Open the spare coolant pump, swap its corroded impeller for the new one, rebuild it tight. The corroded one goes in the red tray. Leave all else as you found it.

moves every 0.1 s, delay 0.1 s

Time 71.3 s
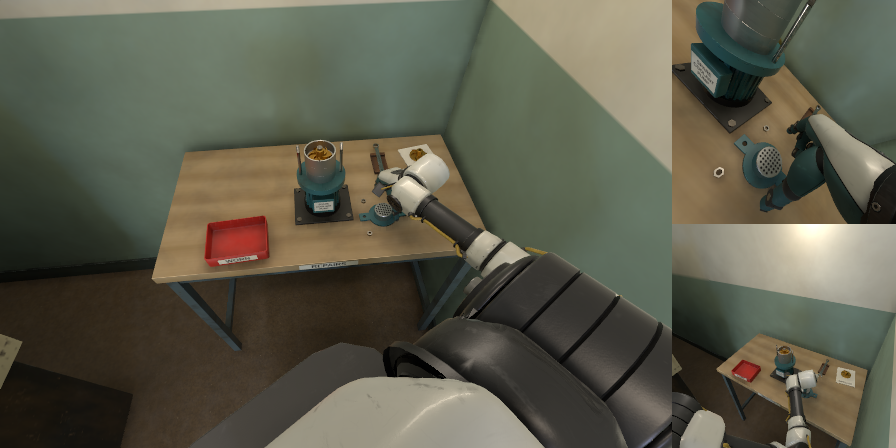C554 R538668392500600500463500593072t515488623i515606624m506543576r490540566l478539560e583612297 E464554

R498483499500501500500t500517499
R498473499t500515497i500487500
R497468498t500511490i500489491
R496466498500501499500t501512484i500488486
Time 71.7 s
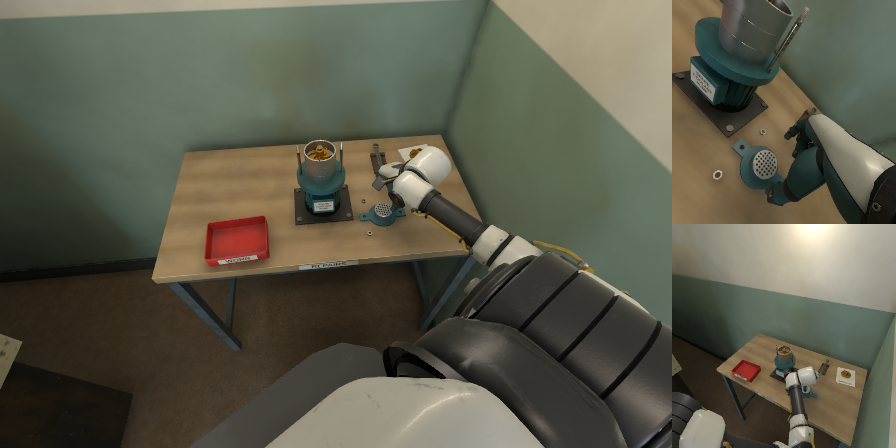C554 R538660391500600500464500593044t515507620i515588623m506544574r490540566l478539560e587607299 E464554

R494466498t501511487i501489484
R492467498500501500500t501512492i501490490
R490467497500501500500t501510497i501490496
R489468496t501512499i501490499
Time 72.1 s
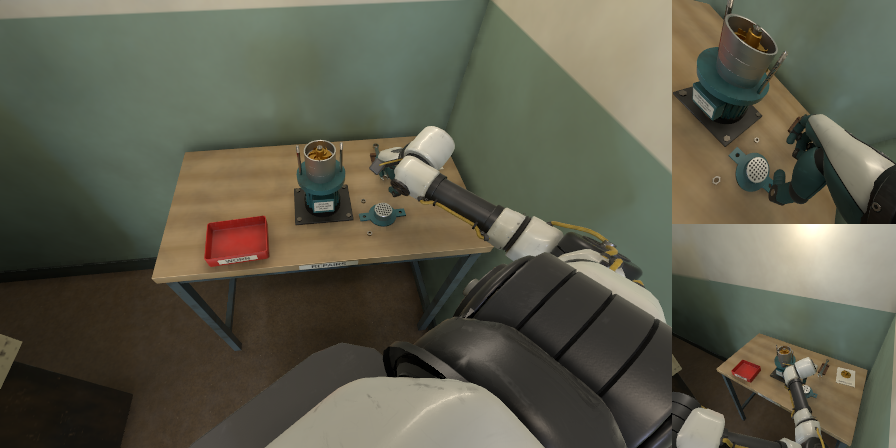C554 R535648391500600500465500594021t516522607i516573608m506544574r490540566l478539560e592599302 E464554

R486468497500501500500i501490500
R484469497500502500500i501495500
R481471497i501496500
R479473498t500495499i501497499
